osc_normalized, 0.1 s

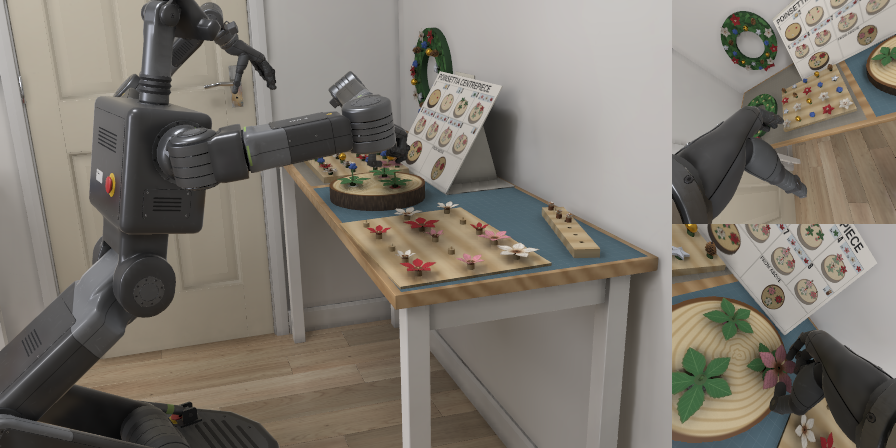R 605 -74 94, 0 -7 -100, 100 -6 0, 23, tips 16 20 106, 16 74 108, 6 44 67, -10 41 59, -21 40 53. L 477 395 264, 0 0 -100, -100 0 0, 96, tips 15 12 123, 21 -106 124, 4 -106 125, -13 -107 122, -28 -104 102. Base. Camera -377 -1479 501, 48 82 -30, 85 -52 -5

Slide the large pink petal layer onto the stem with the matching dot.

[0.081, 0.119, 0.016, -0.004, 0.006, 0.009, 0.82, 0.000, 0.000, 0.000, 0.000, 0.000, 0.000, 0.000, 0.000, 0.000, 0.000, 0.000, 0.000, 0.000, 0.000, 0.000, 0.000, 0.000, 0.000, 0.000, 0.000, 0.000, -1.00, 0.000, 0.000, 0.000, 0.000, 0.000, 0.000, 0.000, 0.000, 0.000, 0.000, 0.000, 0.000, 0.000, 0.000, 0.000, 0.000, 0.000, 0.000]
